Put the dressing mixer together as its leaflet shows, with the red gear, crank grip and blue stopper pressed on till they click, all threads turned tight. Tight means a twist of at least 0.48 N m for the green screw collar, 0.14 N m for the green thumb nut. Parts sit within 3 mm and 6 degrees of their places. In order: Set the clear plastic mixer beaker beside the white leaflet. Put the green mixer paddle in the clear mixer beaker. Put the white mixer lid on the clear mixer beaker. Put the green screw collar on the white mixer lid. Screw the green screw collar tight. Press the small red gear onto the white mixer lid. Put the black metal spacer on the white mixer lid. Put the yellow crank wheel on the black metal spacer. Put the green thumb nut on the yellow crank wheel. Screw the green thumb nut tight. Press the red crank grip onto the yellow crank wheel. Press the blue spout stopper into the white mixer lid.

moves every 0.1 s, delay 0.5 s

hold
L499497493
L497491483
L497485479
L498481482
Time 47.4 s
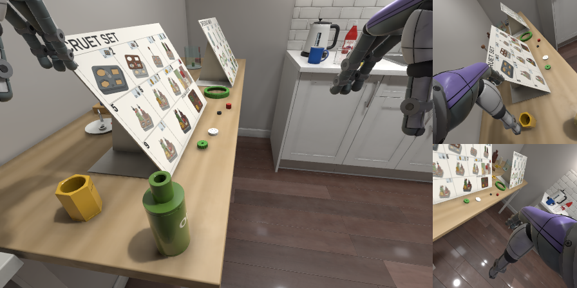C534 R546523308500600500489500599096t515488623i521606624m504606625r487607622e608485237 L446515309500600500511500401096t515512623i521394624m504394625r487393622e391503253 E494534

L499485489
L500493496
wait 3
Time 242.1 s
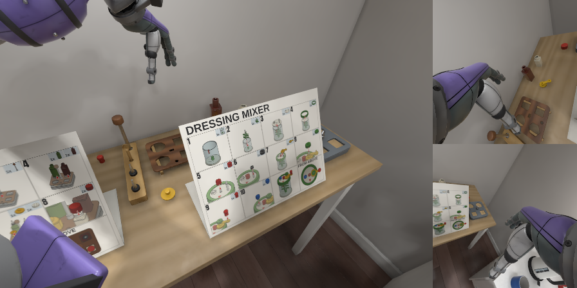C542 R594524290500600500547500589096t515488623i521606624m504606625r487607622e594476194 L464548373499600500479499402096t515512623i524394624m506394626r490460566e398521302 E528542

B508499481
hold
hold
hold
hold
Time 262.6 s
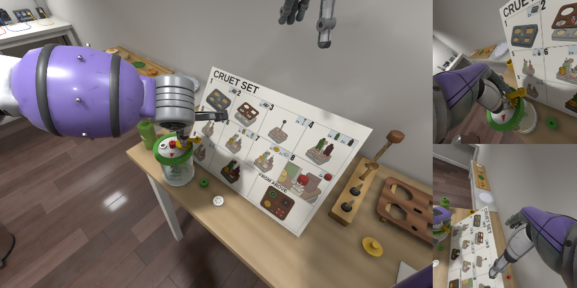C546 R533523337500600500479500598096t515488623i521606624m504606625r487607622e595475263 L476591342493600504522505402009t515465624i525443625m506441625r490457555e417523288 E488546

hold
Lt501490497i499505498m500505498
Lt500500499i501500500m501500500
Lt500501499i501499500m501499500
Lt500501500i500498500m500498500
Lt500501500i500497500m500498500
Lt500502500i500497500m500497500
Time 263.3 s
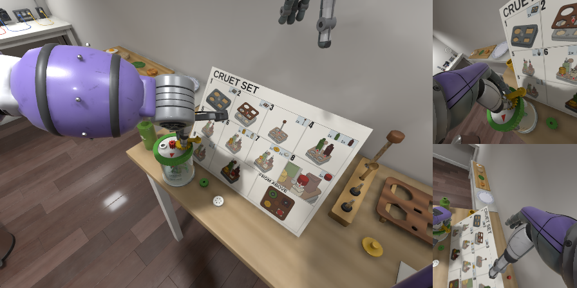C546 R533523337500600500479500598096t515488623i521606624m504606625r487607622e595475263 L476591342493600504522505402009t515466624i524443625m505441625r490457555e417523288 E488546

Lt500508500i500491500m500492500r500502504
Li499492500m500494500r500503506
Lt500505500r500502508
Lt500501500
L500494500r500500504
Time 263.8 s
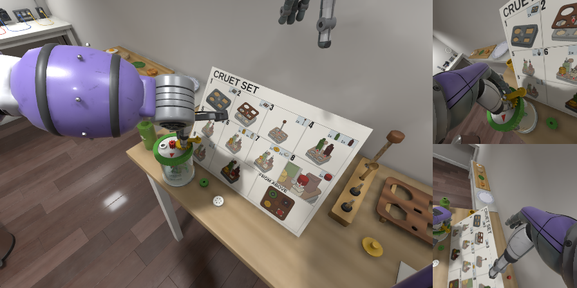C546 R533523337500600500479500598096t515488623i521606624m504606625r487607622e595475263 L476591342493600504522505402014t515468624i525440625m506438625r490457555e417523288 E488546

L500484500r500500503
L499475500
L499471499
L493468497500499500500
L483464492500499499500
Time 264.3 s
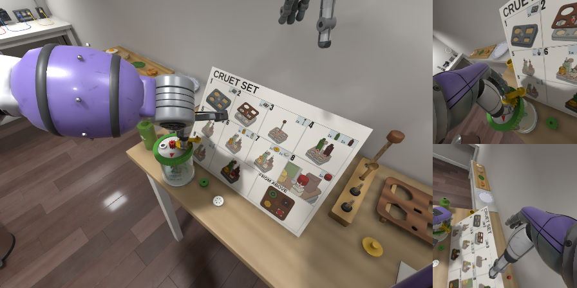C546 R533523337500600500479500598096t515488623i521606624m504606625r487607622e595475263 L476591342493600503522505402029t515475624i524432625m506432625r490459564e417523288 E488546

L469466484499499499500e470480476
L457475478499498499500e461485468
L449483474499498499500e455493460
L446491472498498499500e454502456
L445494472499499499500e456505450
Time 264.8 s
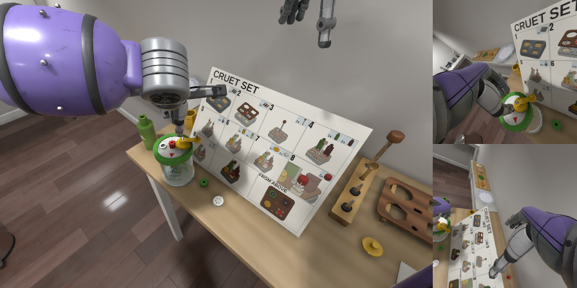C546 R533523337500600500479500598096t515488623i521606624m504606625r487607622e595475263 L474576341493600504522505403028t515475624i524432625m506432625r490459566e415517286 E488546

L444499472499499499500e459510446
L445500472499498499500e465512443
L445502472498498499500
L445501472498498499500
L445503472499498498500
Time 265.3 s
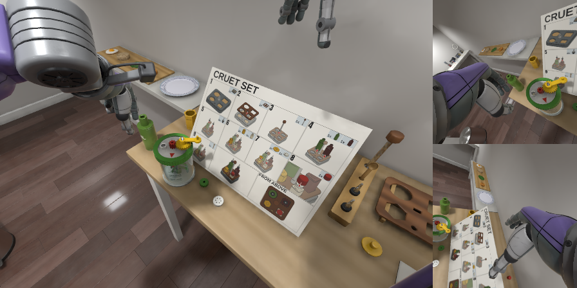C546 R533523337500600500479500598096t515488623i521606624m504606625r487607622e595475263 L450566329495600503525504403028t515475624i524432625m506432625r490459566e395512268 E488546

L448502474
L451501475499499499500
L458499479
L469499485499499499500
L481500491
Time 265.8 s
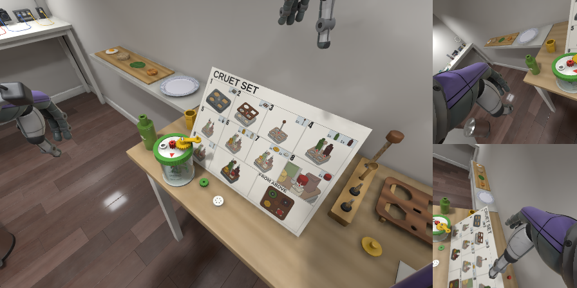C546 R533523337500600500479500598096t515488623i521606624m504606625r487607622e595475264 L420566313498600501528502404028t515475624i524432625m506432625r490459566e377519237 E488546

hold
hold
hold
L500500500
hold
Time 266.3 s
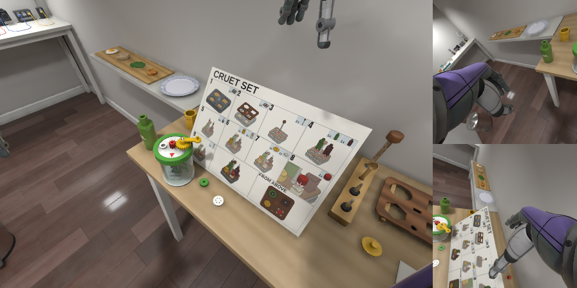C546 R533523337500600500479500598096t515488623i521606624m504606625r487607622e595475264 L399567302500600500529500404028t515475624i524432625m506432625r490459566e374529212 E488546

Rr500499500
Ri501500500m501500500r500480501
Ri502500500m502500500r501448487
Rr502437457
Ri502500500r502457447
Rr502485460
Rr501498486
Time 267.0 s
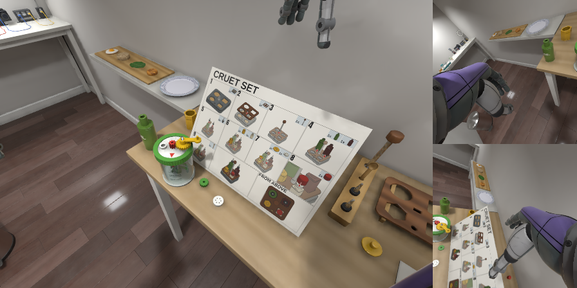C546 R533523337500600500479500598096t515488623i521606624m504606625r487606622e595475263 L398567302500600500530500404028t515475624i524432625m506432625r490459566e374529210 E488546

Rr500500494
Rr500500497
R502500500
R508499500501502500500
R517498501501504500500
